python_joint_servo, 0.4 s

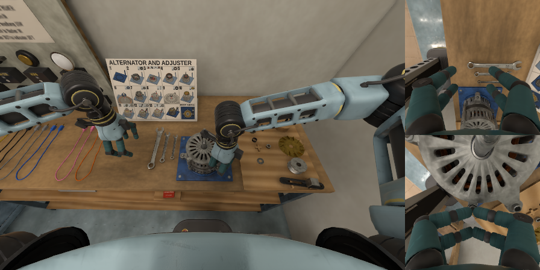R joints 102 31 -109 123 -86 77 -52, 333 -74 112, -5 -7 -100, 79 -61 0, 0, tips 19 -8 109, 19 9 109, -19 6 107, -19 -5 108. L joints 108 72 -108 128 -86 86 54, 379 260 163, 0 0 -100, 100 0 0, 55, tips 19 35 132, 19 -36 131, -19 -35 131, -19 35 131. Torso joints 739. Base. Head 0 54. Camera 126 2 577, 58 0 -81, 0 -100 0
right.servo_j([1.779, 0.536, -1.906, 2.152, -1.496, 1.348, -0.912])
right.gripper.move(0.000)
right.move_thumb(0.019, -0.008, 0.109)
right.move_index(0.019, 0.009, 0.109)
right.move_middle(-0.019, 0.006, 0.107)
right.move_ring(-0.019, -0.005, 0.108)
left.servo_j([1.890, 1.265, -1.878, 2.231, -1.503, 1.507, 0.945])
left.gripper.move(0.055)
left.move_thumb(0.019, 0.035, 0.132)
left.move_index(0.019, -0.036, 0.131)
left.move_middle(-0.019, -0.035, 0.131)
left.move_ring(-0.019, 0.035, 0.131)
torso.move(0.739)
base.move(0.000, 0.000, 0.000)
head.move(0.001, 0.950)

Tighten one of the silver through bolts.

right.servo_j([1.780, 0.523, -1.914, 2.145, -1.454, 1.271, 0.056])
right.move_thumb(0.019, 0.000, 0.103)
right.move_index(0.019, -0.004, 0.099)
right.move_middle(-0.019, -0.005, 0.099)
right.move_ring(-0.019, 0.005, 0.100)
left.servo_j([1.890, 1.266, -1.877, 2.232, -1.502, 1.508, 0.946])
left.move_thumb(0.019, 0.036, 0.131)
left.move_index(0.019, -0.035, 0.131)
left.move_ring(-0.019, 0.034, 0.131)
head.move(0.000, 0.950)
